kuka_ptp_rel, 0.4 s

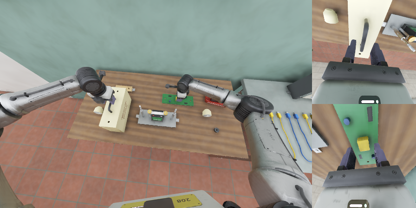R joints 63 36 -86 81 70 -75 -31, 562 -220 56, 0 0 -100, 98 -22 0, 50. L joints 90 47 -100 110 87 -81 50, 491 217 240, 0 0 -100, -22 -98 0, 40. Torso joints 371. Base. Head -7 66. Camera 219 -7 737, 41 -5 -91, -11 -99 0

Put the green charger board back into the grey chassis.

R: PTP_REL {A1 -0.97, A2 -0.61, A3 -0.13, A4 -1.46, A5 -0.43, A6 1.01, A7 -0.63}
L: PTP_REL {A1 -1.15, A2 -0.02, A3 -0.40, A4 -0.16, A5 -1.13, A6 0.89, A7 0.05}
